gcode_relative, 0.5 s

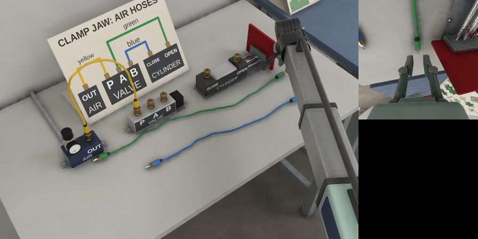R 454 -866 57, 1 -39 -92, 88 -44 19, 23. Base. Camera 275 304 1097, 30 -58 -76, -91 -42 -3

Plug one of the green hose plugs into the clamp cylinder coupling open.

G91 G1 X8.3 Y5.5 Z-18.0
